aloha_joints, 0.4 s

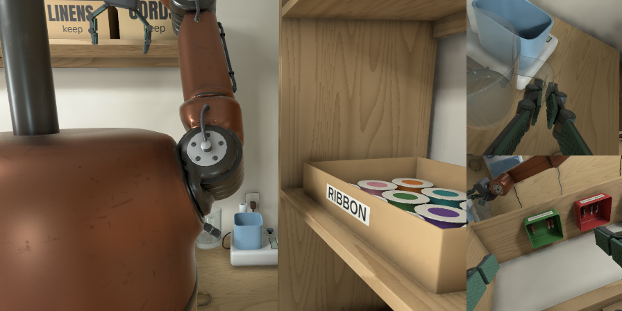R joints 143 33 -81 47 125 -107 54, 548 6 820, 29 17 -94, -3 98 17, 138. L joints 90 19 -112 80 10 5 -90, 564 -269 181, 11 -78 -62, -97 -21 9, 8. Torso joints 560. Camera -434 -209 634, 98 -13 -17, -14 -99 -2
[1.570, 0.339, -1.956, 1.397, 0.174, 0.094, -1.569, 0.06, 2.496, 0.581, -1.411, 0.814, 2.181, -1.865, 0.947, 1.00, 0.560]

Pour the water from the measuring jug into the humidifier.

[1.678, 0.359, -1.902, 1.615, 0.262, -0.061, -1.370, 0.00, 2.496, 0.581, -1.411, 0.815, 2.181, -1.865, 0.948, 1.00, 0.560]
